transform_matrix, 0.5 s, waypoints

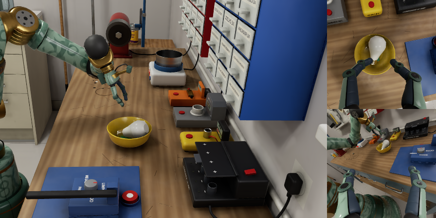R 338 -120 199, 16 95 -28, 91 -25 -32, 83, tips 0 -50 96, 0 49 97. L 411 252 156, 39 23 -89, 50 -87 0, 28, tips 0 19 96, 0 -19 96. Camera 1044 -373 585, -54 71 -45, 77 63 6
right matrix: 0.372 0.914 0.161 0.338 0.206 -0.250 0.946 -0.120 0.905 -0.319 -0.282 0.199; gripper: 0.083; thumb: 0.000 -0.050 0.096; index: 0.000 0.049 0.097
left matrix: 0.773 0.499 0.391 0.411 0.444 -0.867 0.227 0.252 0.452 -0.001 -0.892 0.156; gripper: 0.028; thumb: 0.000 0.019 0.096; index: 0.000 -0.019 0.096

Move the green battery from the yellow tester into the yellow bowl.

right matrix: 0.371 0.915 0.161 0.338 0.207 -0.250 0.946 -0.120 0.905 -0.317 -0.282 0.200
left matrix: 0.774 0.499 0.390 0.413 0.445 -0.867 0.225 0.253 0.451 -0.001 -0.893 0.167; index: 0.000 -0.019 0.097
